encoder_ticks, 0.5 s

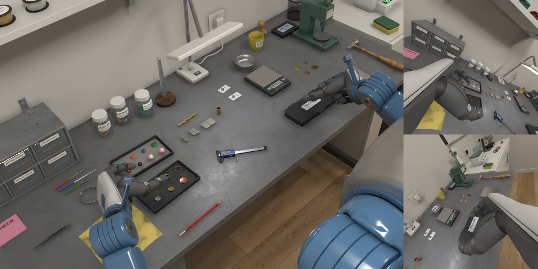R joints -10 23 5 139 -3 -83 109, 609 -388 134, 74 30 -60, 22 -95 -21, 59, tips 22 10 177, 22 119 178, 9 62 106, -14 57 94, -30 55 85. L joints 0 35 7 123 62 -57 58, 666 265 200, 23 -87 -44, -95 -30 9, 59, tips 22 -10 177, 22 -119 178, 9 -62 106, -14 -57 95, -30 -56 85. Torso joints 450. Camera -69 600 1102, 57 -42 -70, -65 -76 -7
1936,2308,2101,3633,2010,1099,3289,59,22,10,177,22,119,178,9,62,106,-14,57,94,-30,55,85,2047,2445,2132,3444,2757,1399,2708,59,22,-10,177,22,-119,178,9,-62,106,-14,-57,95,-30,-56,85,450

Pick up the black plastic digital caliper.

1995,2345,1945,3624,2013,1094,3184,30,23,29,159,24,98,156,9,62,106,-14,57,94,-30,55,85,2090,2466,2065,3426,2801,1434,2540,30,22,-31,177,22,-101,178,9,-62,106,-14,-57,94,-30,-56,85,449
